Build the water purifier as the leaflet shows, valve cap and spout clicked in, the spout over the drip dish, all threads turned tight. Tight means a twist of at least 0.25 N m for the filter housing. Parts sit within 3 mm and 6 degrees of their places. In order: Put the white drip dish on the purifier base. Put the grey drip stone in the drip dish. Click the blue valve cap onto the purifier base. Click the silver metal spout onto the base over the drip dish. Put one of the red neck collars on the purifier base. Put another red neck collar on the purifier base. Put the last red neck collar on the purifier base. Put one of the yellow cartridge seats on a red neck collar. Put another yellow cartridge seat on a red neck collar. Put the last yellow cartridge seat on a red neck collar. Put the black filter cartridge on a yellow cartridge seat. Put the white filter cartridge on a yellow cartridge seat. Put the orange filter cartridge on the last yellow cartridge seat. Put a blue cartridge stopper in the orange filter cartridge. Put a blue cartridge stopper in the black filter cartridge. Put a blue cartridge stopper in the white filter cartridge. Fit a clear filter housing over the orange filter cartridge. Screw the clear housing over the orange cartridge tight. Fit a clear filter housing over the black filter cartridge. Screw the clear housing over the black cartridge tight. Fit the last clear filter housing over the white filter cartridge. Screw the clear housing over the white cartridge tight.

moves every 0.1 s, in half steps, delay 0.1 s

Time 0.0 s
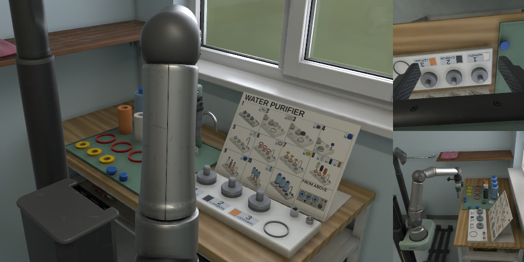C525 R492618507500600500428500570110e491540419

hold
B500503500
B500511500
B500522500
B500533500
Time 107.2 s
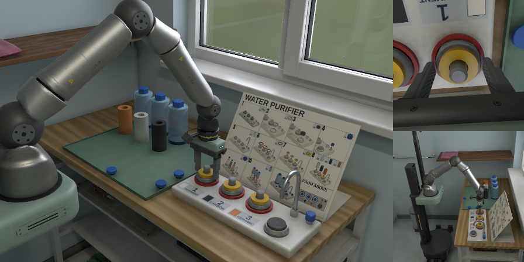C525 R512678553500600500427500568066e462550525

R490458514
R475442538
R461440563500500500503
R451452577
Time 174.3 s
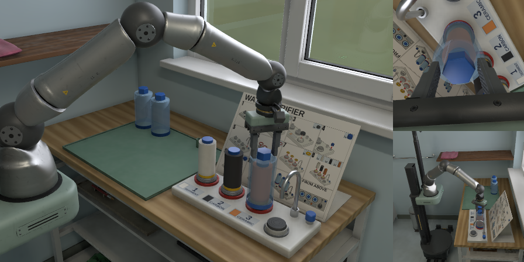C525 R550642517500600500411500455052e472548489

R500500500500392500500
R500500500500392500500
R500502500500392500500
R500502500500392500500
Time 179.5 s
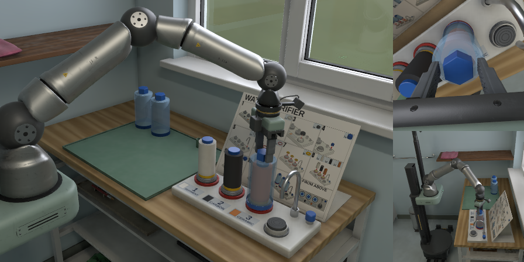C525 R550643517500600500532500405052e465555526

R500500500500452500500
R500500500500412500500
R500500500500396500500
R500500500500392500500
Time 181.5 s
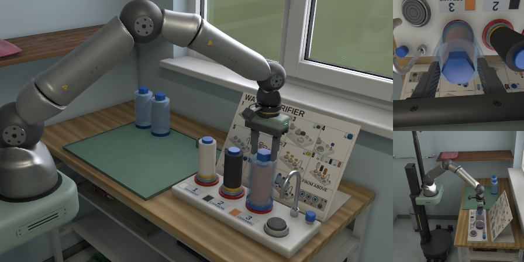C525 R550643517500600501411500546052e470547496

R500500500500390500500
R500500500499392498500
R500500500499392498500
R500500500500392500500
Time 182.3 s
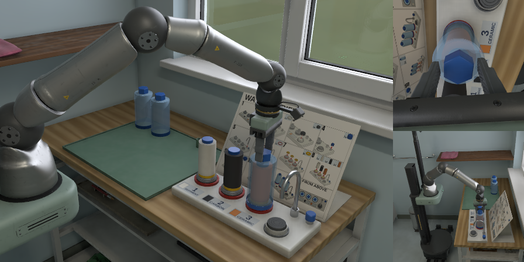C525 R550643517500600500463500407052e474550484

R500500500500390500500
R500498500500398500500
R500500500500438500500
R500500500500480500500
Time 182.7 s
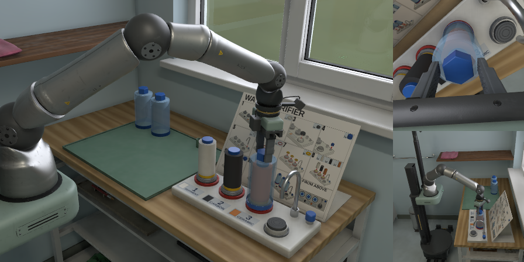C525 R550643517500600500529500404052e475551480

hold
R500500500500500500460
R500500500500500500460
R500500500500502500463
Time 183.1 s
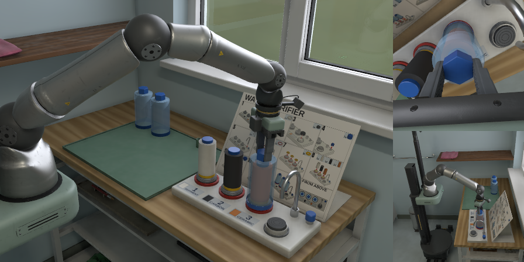C525 R550643517500600500533500405037e475552479

hold
R500500500500508500500
R500500500500546500500
R500500500500588500500
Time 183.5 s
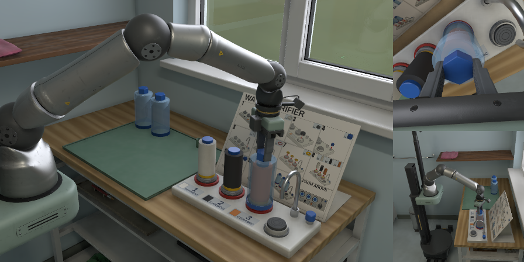C525 R550643517500600500525500403037e475552479

R500502500500606500500
R500502500500608500500
R500502500500608500500
R500502500500608500500
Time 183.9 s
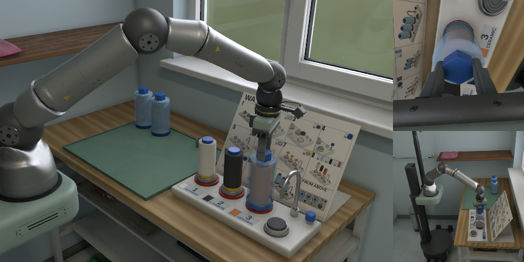C525 R550643517500600500448500415037e474549485

R500500500500608500500
R500500500500608500500
R500500500500610500500
R500500500500610500500
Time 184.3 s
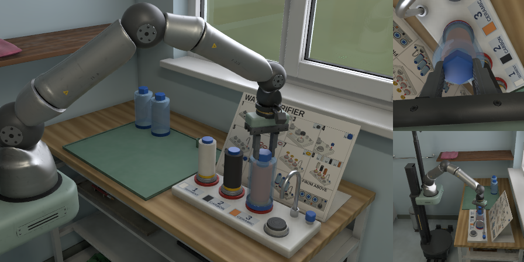C525 R550643517500600500402500481037e472548491

R500500500500608500500
R500500500500608500500
R500500500500608500500
R500500500500608500500
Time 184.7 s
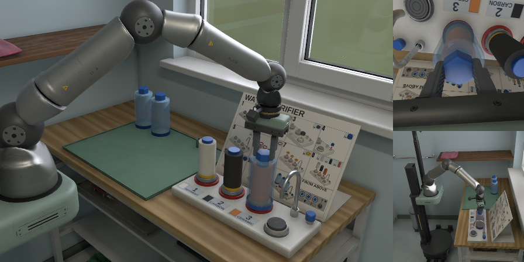C525 R550643517500600500427500569037e470547499

R500500500500608500500
R500500500500608500500
R500500500500608500500
R500500500500608500500
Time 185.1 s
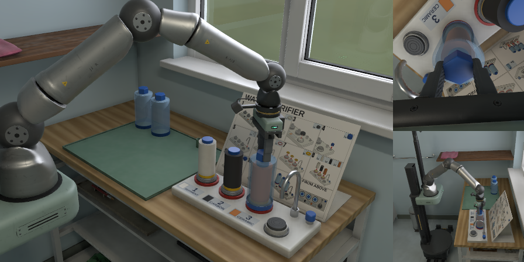C525 R550643517500600500502500600037e468547506

R500500500500610500500
R498500501500610500500
R498500501500608500500
R500500500500608500500
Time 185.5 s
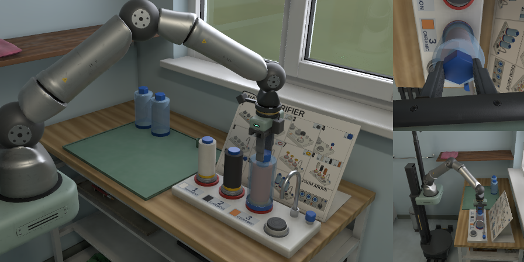C525 R550643517501600500569500572037e467548511

R500500500500608500500
R500500500500608500500
R501500502500608500500
R501500502500608500500
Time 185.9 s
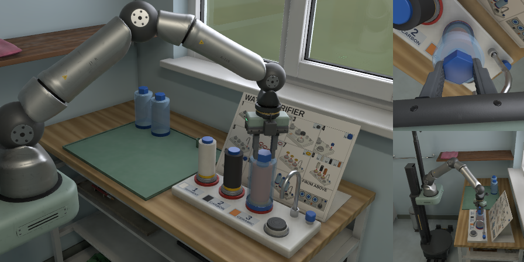C525 R550644517500600500600500498037e466550517

R501500502500608500500
R501500502500608500500
R501500502500610500500
R501500502500604500500
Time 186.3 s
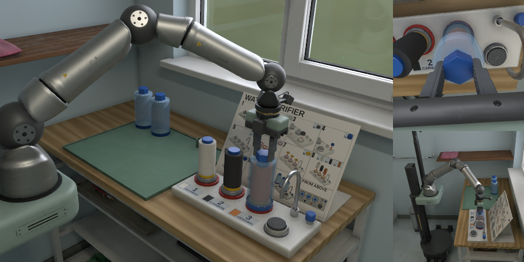C525 R550644517500600500557500418037e465554525

R501500502500578500500
R501500502500548500500
R501500502500522500500
hold
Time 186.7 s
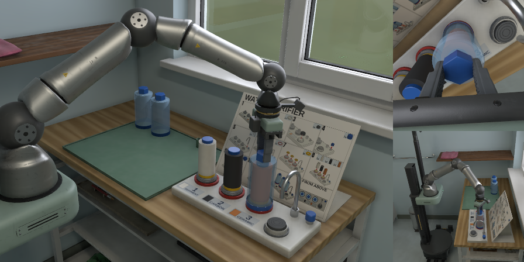C525 R550644517500600500521500402037e465556527

hold
R501500502500506500515
hold
hold
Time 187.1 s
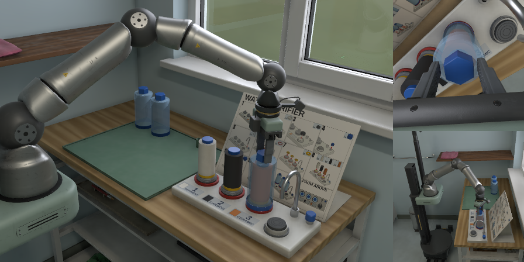C525 R550644518500600500519500402052e465556527

hold
R499498498
R499486498
R498472501500496500500
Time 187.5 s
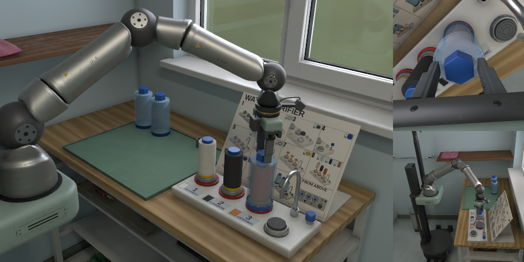C525 R550643517500600500518500402052e465556527

R490460521500480500500
R479454541500460500500
R473464550500440500500
R475478548500426500500
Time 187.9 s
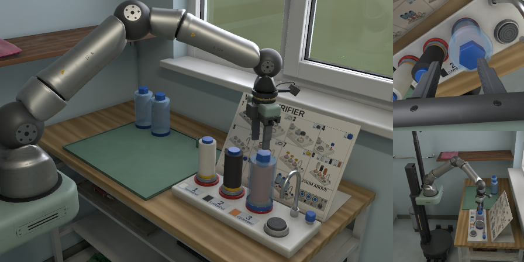C525 R546634524500600500546500411052e459550528

R476486550500422500500
R473488550500422500503
R474488547500422500500
R476490550500422500500
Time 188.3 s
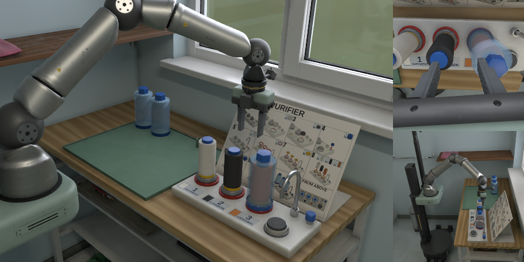C525 R541631535500600500588500453055e454544527

R474492551500422500500
R474492551500422500500
R473492550500422500500
R473492550500422500500
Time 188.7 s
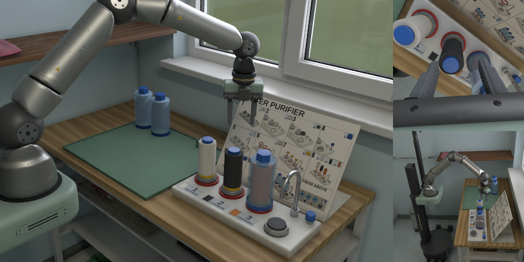C525 R536629545501600500600499505055e452542527

R473492550498422501500
R474492551498422501500
R474492551500420500500
R475492548500420500500
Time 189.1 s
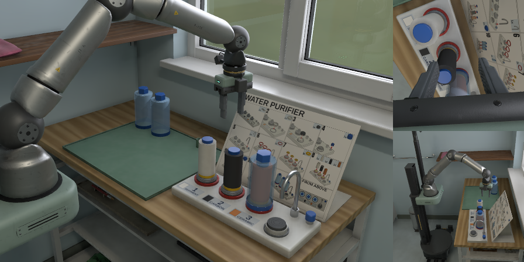C525 R529627557500600499579500561055e449540527

R475492548500422500500
R474492551501422502500
R474492551501422502500
R474494551500422500500
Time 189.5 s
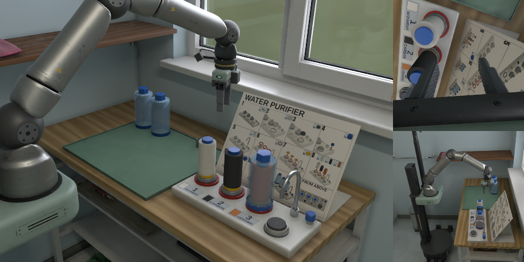C525 R524626568500600500529500596055e448538527

R473494550500422500500
R473494550500422500500
R474498551500422500500
R473502552500424500500
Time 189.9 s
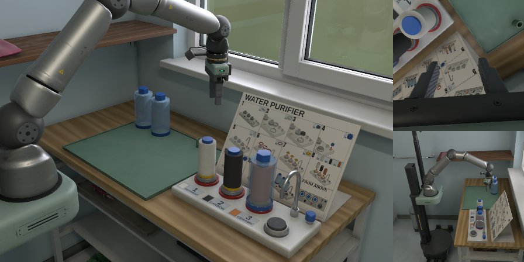C525 R517624580500600500462500593055e447539528

R473506550500434500500
R475512546500446500500
R484518533500468500500
R492518517500488500500
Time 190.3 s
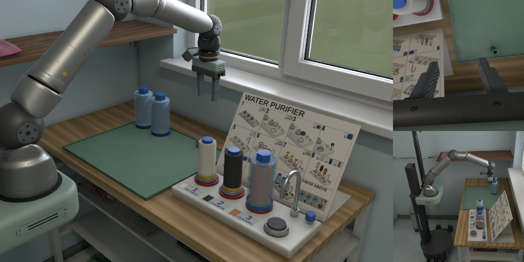C525 R512626589500600500430500571055e448541531

R497510507
hold
hold
hold
B500503500
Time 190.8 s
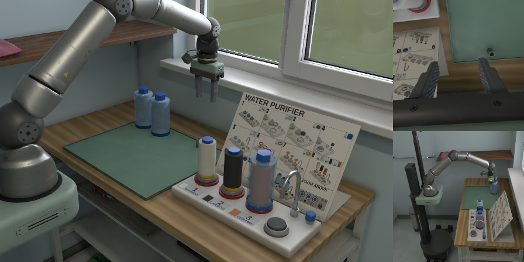C525 R511628591500600500428500570055e448542532

B500514500
R498500501 B500529500
B500543500
B500552500
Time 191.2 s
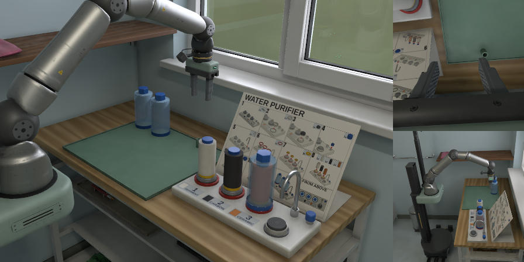C525 R505628597500600500428500570055e444542536

B500556500
B500556500
B501551500
B501541500
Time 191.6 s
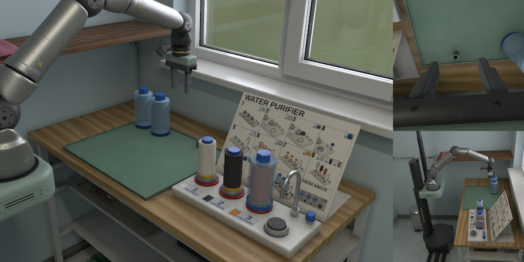C525 R487628614500600500428500570055e426542553

B500528500
B500513500
hold
hold
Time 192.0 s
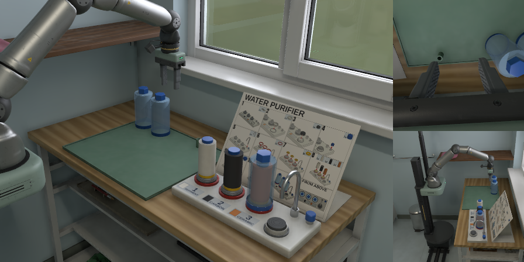C525 R480628621500600500428500570055e417542562

hold
hold
hold
R495506513
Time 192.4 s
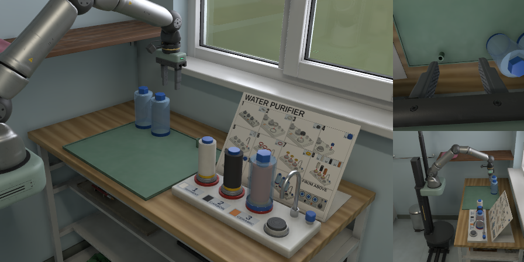C525 R480628621500600500428500570055e417542562

R489514530
R479526555
R472534577
R467540590
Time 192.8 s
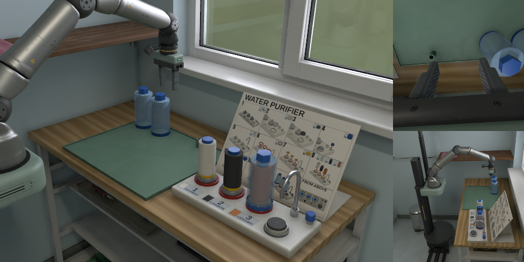C525 R476633632500600500428500570055e417548569

R465540591
R469536582
R473532571
R482522548
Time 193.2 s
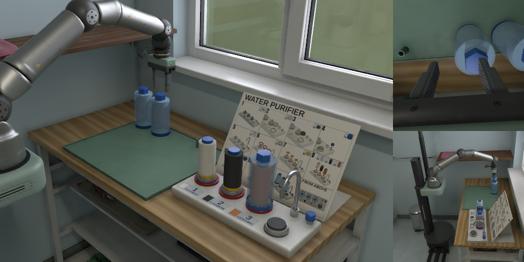C525 R469641649500600499428500570055e416558578

R489514530
R496506512
hold
hold
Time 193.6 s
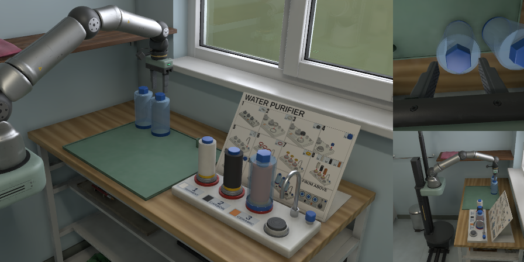C525 R467643655500600500428500570055e416564583

R500508500
R500518500
R500528500
R500534500
R500528500
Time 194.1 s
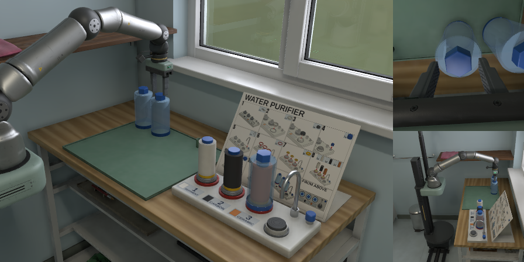C525 R467647655500600500428500570055e416566584

R500518500
R500508500
hold
R500500500500500500460
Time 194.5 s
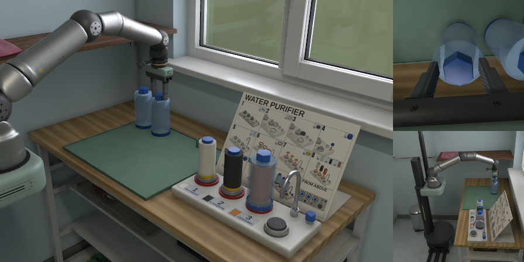C525 R467651655500600500428500570055e416567584

R500500500500500500460
R500500500500500500460
R500500500500500500490
R500500500500500500490
R500500500500500500490
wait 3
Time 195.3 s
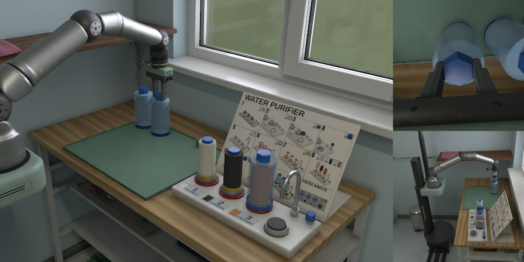C525 R467651655500600500428500570037e416567584

hold
R500486500
R502466499500498500500
R507438488500490500500
R514420474500478500500
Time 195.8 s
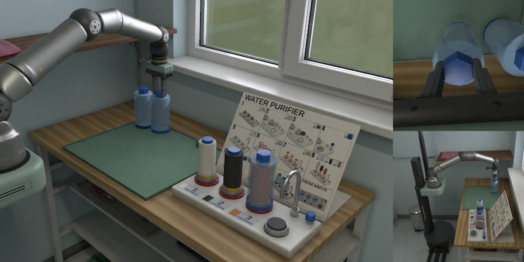C525 R467647654500600500427500568037e416566584

R523416453500462500500
R532424437500450500500
R538434428500446500500
R541444421500444500500
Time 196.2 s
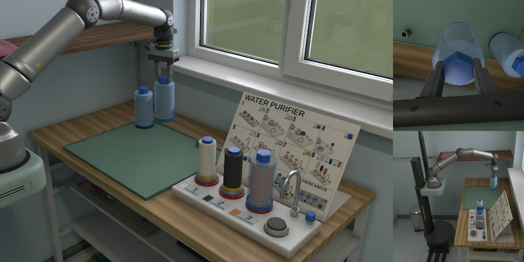C525 R475627641500600500407500538037e418552572

R544452415499444498500
R545456414499444498500
R545462414500442500500
R546466411498442501500
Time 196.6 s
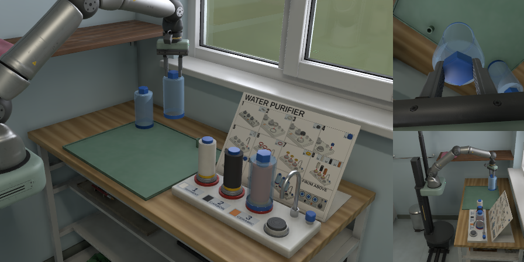C525 R485618622501600500400501494037e422543558

R547470410498444501500
R547472410500444500500
R549474409500442500500
R546476408500442500500
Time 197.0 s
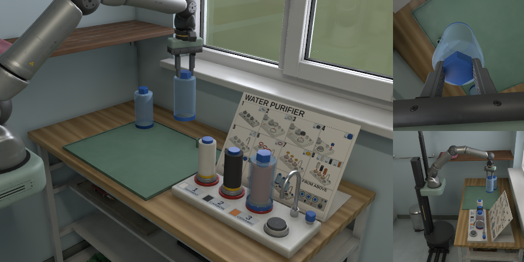C525 R496611602500600500412500452037e426539546

R547478410500444500500
R549478409499444498500
R549478409499442498500
R546478408500442500500
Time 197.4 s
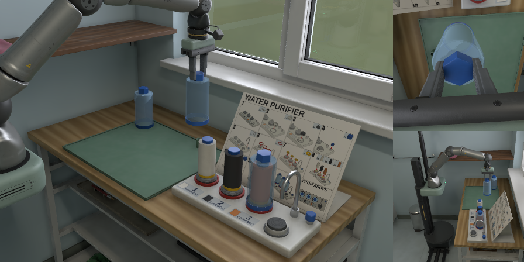C525 R507607581501600500441500419037e430538535

R546478408500444500500
R546478408500444500500
R547478410500442500500
R549480409500442500500
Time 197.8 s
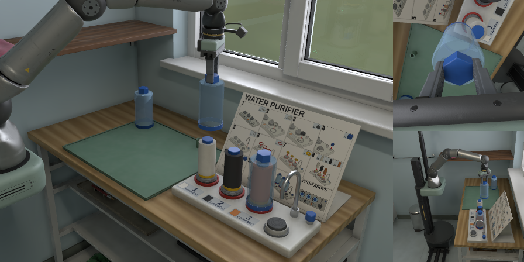C525 R516603563500600500475500403037e433540527

R549482409500444500500
R547488410497448499500
R539496425499464498500e530532463
R529504444500478500500e531540450
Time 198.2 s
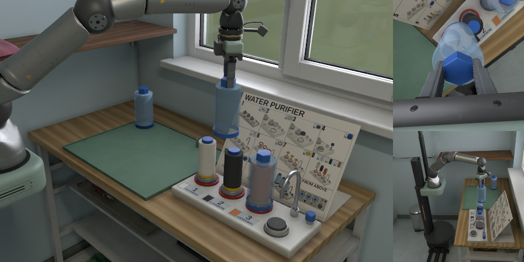C525 R527599544500600499515499401037e440546518

R523508455500488500500e530542448
R516512470500494500500e519528463
R505512487e508512483
R501506497
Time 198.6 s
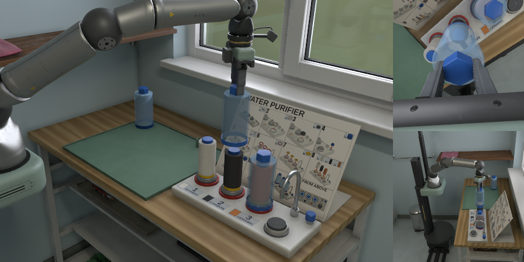C525 R531602535500600499524499403037e445554509

hold
hold
hold
R501512502
R501528502
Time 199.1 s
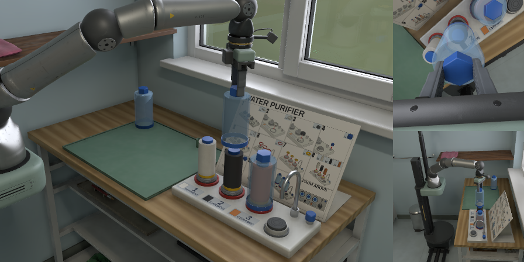C525 R531602535500600499524499403037e446554508

R500542500
R499550498
R502568499
R500582500
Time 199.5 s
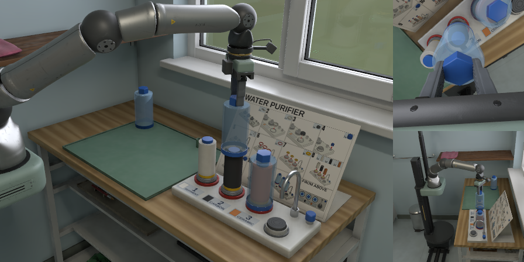C525 R531611535500600499524499403037e446555506

R500590500
R500590500
R500580500
R500562500
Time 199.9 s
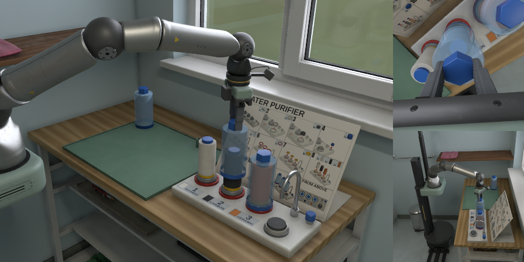C525 R532631535500600499524499403037e448559503

R498540501
R500524500
R500510500
hold
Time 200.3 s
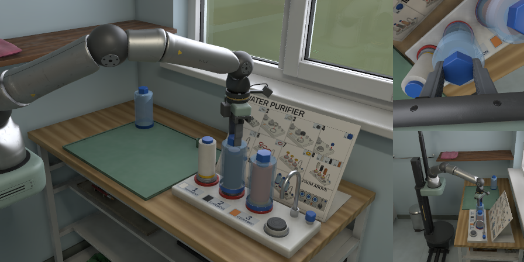C525 R532641535500600499524499403037e450562502

hold
R500500500501546502500
R500500500501592502500
R500500500501608502500e499494513
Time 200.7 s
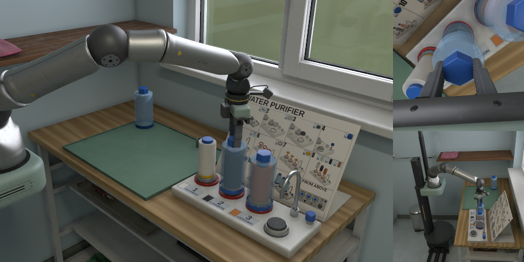C525 R532642535500600499510499400037e450562503

R501500502503608501500
R501500502503608501500
R501500502502610499500
R501500502502610499500
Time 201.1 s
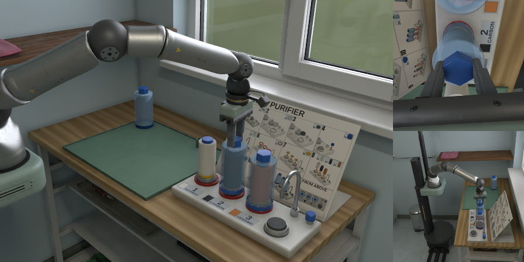C525 R531642535500600499433499426037e449560507

R503500501502608499500
R503500501502608499500
R503500501502608499500
R503500501502608499500
